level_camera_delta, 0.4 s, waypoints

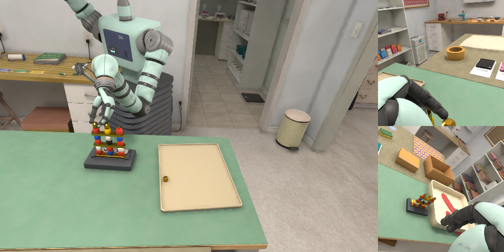R -503 62 918, 0 100 0, -56 0 -83, 81, tips 13 -10 103, 18 89 104, 3 90 105. L -257 382 590, -37 77 -52, -81 0 58, 13, tips 12 -22 105, 13 -57 106, 6 -37 57. Base. Camera 536, 5 53 85, 100 -9 0

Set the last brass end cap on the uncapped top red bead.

L518473514500502500503t500502500i500499500m499500505 B500500500
